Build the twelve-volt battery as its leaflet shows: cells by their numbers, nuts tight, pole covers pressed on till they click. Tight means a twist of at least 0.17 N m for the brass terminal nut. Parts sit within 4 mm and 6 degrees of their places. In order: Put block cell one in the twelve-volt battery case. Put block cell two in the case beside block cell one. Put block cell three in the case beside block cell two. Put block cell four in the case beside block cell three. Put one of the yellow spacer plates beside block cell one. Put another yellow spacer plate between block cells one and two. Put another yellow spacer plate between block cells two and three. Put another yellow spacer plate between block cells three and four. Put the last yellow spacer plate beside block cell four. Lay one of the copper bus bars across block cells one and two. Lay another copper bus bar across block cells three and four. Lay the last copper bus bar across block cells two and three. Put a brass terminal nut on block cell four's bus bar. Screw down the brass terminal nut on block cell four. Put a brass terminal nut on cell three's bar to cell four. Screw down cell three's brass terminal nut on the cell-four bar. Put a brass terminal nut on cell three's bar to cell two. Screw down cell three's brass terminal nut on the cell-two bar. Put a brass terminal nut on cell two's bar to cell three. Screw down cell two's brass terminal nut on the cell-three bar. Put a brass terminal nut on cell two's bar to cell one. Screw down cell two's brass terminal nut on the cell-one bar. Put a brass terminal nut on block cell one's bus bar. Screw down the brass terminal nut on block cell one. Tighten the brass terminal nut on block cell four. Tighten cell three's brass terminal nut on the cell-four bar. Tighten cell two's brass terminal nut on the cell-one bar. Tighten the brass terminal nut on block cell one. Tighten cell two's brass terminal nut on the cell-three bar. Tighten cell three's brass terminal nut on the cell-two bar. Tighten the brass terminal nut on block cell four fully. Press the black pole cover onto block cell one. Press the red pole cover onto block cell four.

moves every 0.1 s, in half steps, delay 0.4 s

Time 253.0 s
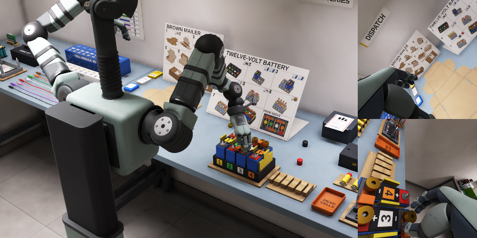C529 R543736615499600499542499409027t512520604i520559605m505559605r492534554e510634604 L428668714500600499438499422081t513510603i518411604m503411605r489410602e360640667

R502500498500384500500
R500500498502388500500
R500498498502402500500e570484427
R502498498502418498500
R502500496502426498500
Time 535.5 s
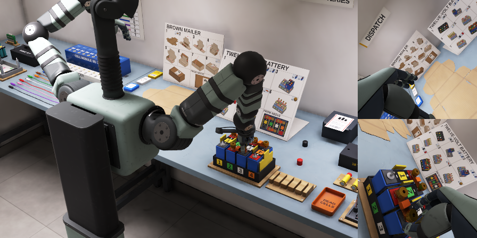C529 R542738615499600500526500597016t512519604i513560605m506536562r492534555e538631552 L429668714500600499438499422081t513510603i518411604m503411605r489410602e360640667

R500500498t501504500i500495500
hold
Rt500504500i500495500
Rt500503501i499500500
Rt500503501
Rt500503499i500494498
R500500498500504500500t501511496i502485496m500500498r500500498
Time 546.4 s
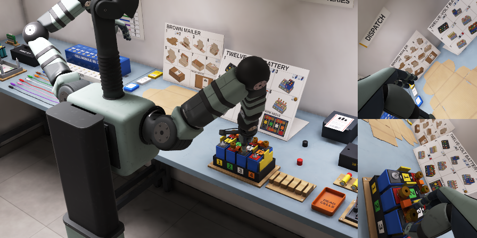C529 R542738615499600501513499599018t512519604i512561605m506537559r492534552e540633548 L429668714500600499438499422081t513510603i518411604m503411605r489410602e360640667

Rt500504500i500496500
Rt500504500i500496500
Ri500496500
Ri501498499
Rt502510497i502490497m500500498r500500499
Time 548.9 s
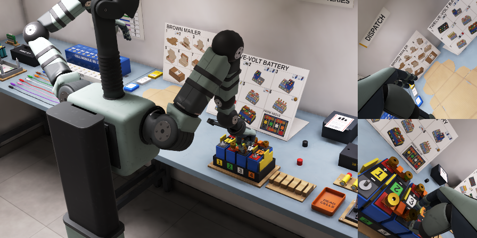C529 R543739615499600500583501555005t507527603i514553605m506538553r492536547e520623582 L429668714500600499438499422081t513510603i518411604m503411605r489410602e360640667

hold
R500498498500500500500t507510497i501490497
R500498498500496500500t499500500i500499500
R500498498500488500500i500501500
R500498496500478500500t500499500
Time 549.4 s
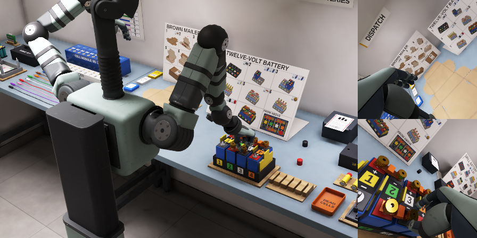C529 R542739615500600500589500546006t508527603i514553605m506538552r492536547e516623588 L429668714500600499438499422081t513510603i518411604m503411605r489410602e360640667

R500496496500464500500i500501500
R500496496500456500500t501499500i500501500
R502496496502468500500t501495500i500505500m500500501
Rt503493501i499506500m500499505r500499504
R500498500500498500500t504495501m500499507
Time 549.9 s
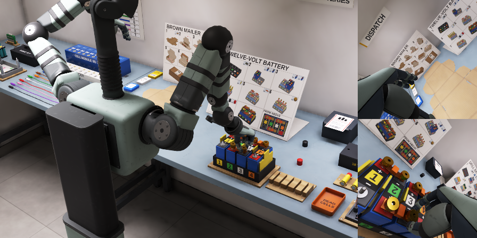C529 R542738615500600500582500557009t507525604i514555605m506538552r492536547e519623584 L429668714500600499438499422081t513510603i518411604m503411605r489410602e360640667

Ri499502500m499499507r500499504
Rt503499500i499499500m499500505r500499504
R500496496i499499500m500500503r500499504
R499480494m500500502r500499504
R504462498500496500500
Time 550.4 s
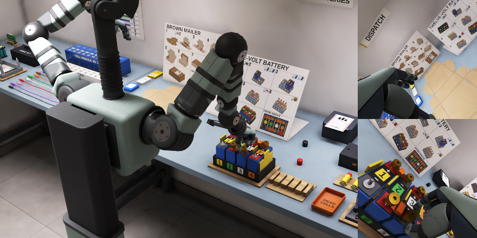C529 R542738615500600500571500571017t510519604i514561605m506536558r492535550e527624572 L429668714500600499438499422081t513510603i518411604m503411605r489410602e360640667

R520460504500482500500
R541470512500464500500
R566486520500444502500
R583500525500430502500
R578516521500434500500
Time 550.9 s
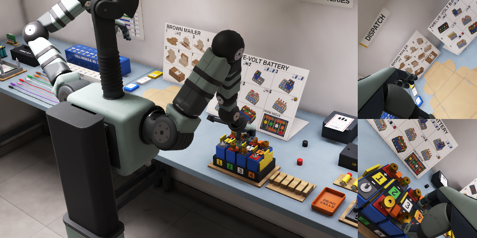C529 R544732616500600500566500575017t512518604i513561605m505536562r492534555e526621564 L429668714500600499438499422081t513510603i518411604m503411605r489410602e360640667

R560530517500448498500
R529536511500468498500
R506534503e527534510
R498522498e516522503
Re506510503
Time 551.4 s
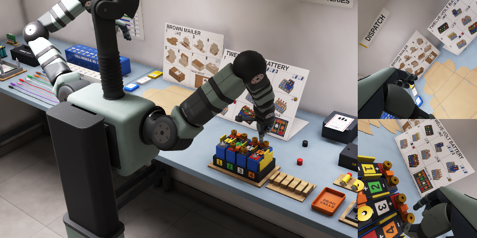C529 R562734622498600500519500598017t512518604i513561605m505536562r492534555e540633553 L430668714500600499438499422081t513510603i518411604m503411605r489410602e360640667

hold
hold
hold
hold
R498498500
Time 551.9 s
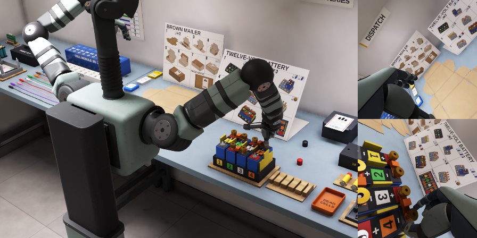C529 R563739622499600500514500599017t512518604i513561605m505536562r492534555e544638554 L429668714500600499438500422081t513510603i518411604m503411605r489410602e360640667

hold
hold
Rt500501500i500499500
Rt500504500i500495500
hold
Rt500504500i500495500
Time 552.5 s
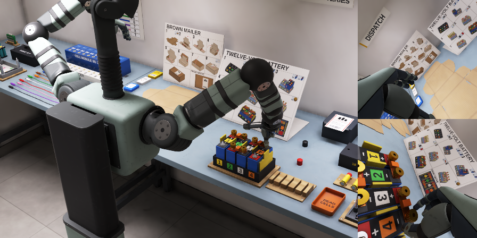C529 R563739623499600500514500599017t512518604i513561605m505536562r492534555e544638555 L429668714500600499438499422081t513510603i518411604m503411605r489410602e360640667

Rt500504500i500495500
Rt500504500i500495500
Ri500499500
Ri500495498
Rt501511497i502487496m500500498r500500498
Rt502518493i503480492m500500497
Rt502521492i504479491r500500497
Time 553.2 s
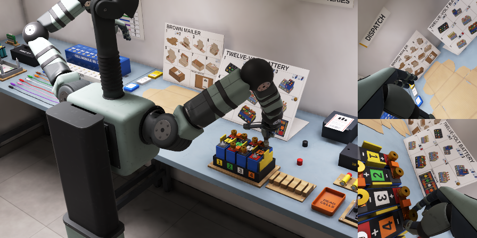C529 R563739623499600500514500599007t512525604i513553605m505536561r492534554e544638555 L429668714500600499438499422081t513510603i518411604m503411605r489410602e360640667

Ri504479491m500500497
Ri504479492r500500498
Rt503520493m500500497r500500498
Rr500500498
R498498498
R498498498500502500500m500500498r500500498
R498498498500524500500
R498498498500548500500
R498498498500562500500t504521492m500501498r500501498
R498498498500564500500
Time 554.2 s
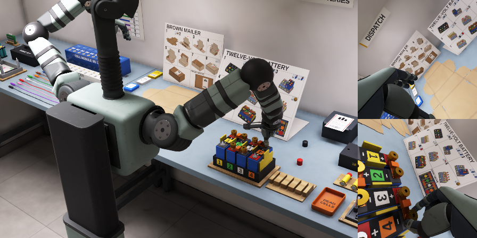C529 R563739623499600500514500599006t512525604i513553605m505536556r492534550e544638555 L429668714500600499438499422081t513510603i518411604m503411605r489410602e360640667

R500498498500564500500t509520493
R498498498500564500500
R494498499500566500500t511520493r499501499
R494498501500562500500
R492498501500542500500
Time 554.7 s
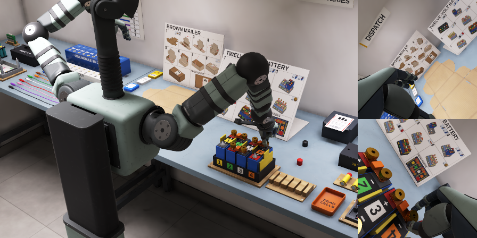C529 R564739623499600500557501582006t507526603i514552605m505537553r492535548e539633562 L429668714500600499438499422081t513510603i518411604m503411605r489410602e360640667

Rt514520493
Rt507517494
hold
R491496509
R491496509500496502500t506509497i502487495m500500501r501499502
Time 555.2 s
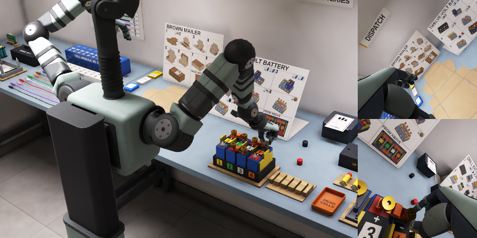C529 R564739621500600499589500545002t507529603i513550605m505537553r491536547e533630576 L429668714500600499438499422081t513510603i518411604m503411605r489410602e360640667

R489496509502490502500t506498501i500499499m500498503r501499504
R489496509502482502500t506489502i499508500m500498507r501498508
R491496507500472502500t507488502i500509500m500500508
R492498505500448500500t508489501i500509500m500501506
R498500498500424500500i500505501r500500502
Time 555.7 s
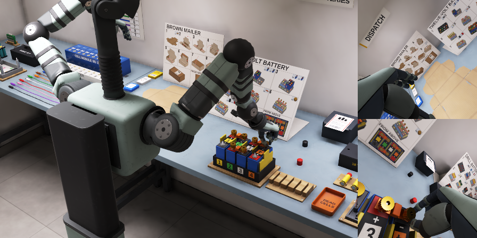C529 R565739621500600499589500546001t506531602i513550605m505537553r491536547e533630575 L430668714500600499438499422081t513510603i518411604m503411605r489410602e360640667

R502500496500410502500t501499500i500501500
R504498496502410500500t499501500i500499500m500500501
R502498498502438500500
R500498500502474500500
Re505506493
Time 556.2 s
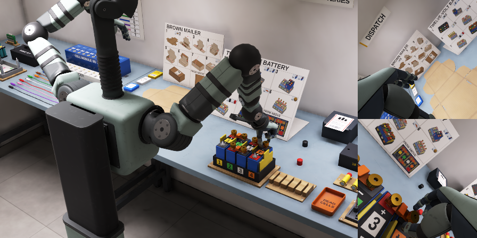C529 R563738623499600500558501581019t514517604i513561605m505537562r492534555e540634560 L428668714500600499438499422081t513510603i518411604m503411605r489410602e360640667

R496498498
hold
hold
hold
R500500498
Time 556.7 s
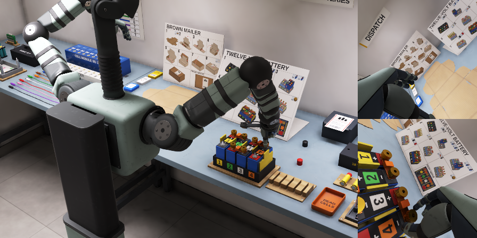C529 R563738623499600501525500597017t513519604i513560605m505536562r492534555e543637555 L429668714500600499438499422081t513510603i518411604m503411605r489410602e360640667

R500500498
hold
hold
Rt500502500i500498500
Rt500504500i500496500
hold
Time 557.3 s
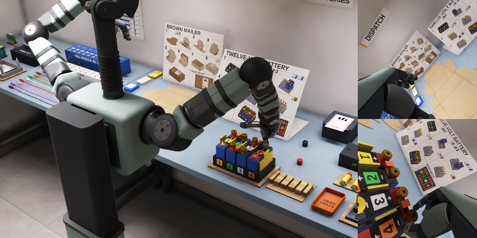C529 R563738623499600501525500597016t513519604i513560605m505536562r492534555e543637555 L429668714500600499438499422081t513510603i518411604m503411605r489410602e360640667

Rt500504500i500496500
Rt500503500i500496500
Rt500503500i500496500
Rt500499500i500499500
Rt500506498i501493498m500500499
Rt501515496i502485495m500500497r500500498
Rt502521493i503480492
Rm500500497r500500497
Rt503520493i504480492m500500497
Rr500500498
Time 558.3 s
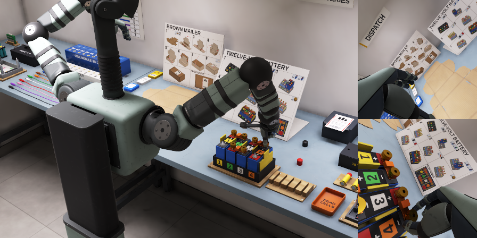C529 R563738623499600501525499597010t513523604i513555605m505536562r492534555e543637555 L429668714500600499438499422081t513510603i518411604m503411605r489410602e360640667

Rm500500497r500500498
Rt503520493i498481492r500500498
hold
R498500498500512500500t504520493m500500498r500500498
R502500496498538498500
